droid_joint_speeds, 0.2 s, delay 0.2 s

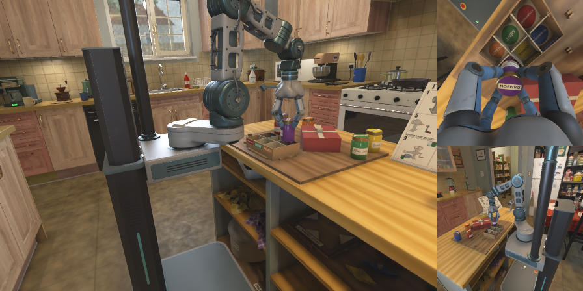R joints 51 -61 -2 126 0 57 7, 444 -81 145, 0 0 -100, 100 4 0, 45, tips 0 -32 157, 32 0 157, 0 32 157, -32 0 157. Torso joints 579. Base. Camera -132 -802 365, 34 88 -32, 92 -38 -6

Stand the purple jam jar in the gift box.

[0.00, 0.02, 0.19, 0.15, -0.01, -0.34, -0.01, 0.81, 0.000, 0.000, 0.000, 0.000, 0.000, 0.000, 0.000, 0.000, 0.000, 0.000, 0.000, 0.000, 0.000, 0.000, 0.000, 0.00]
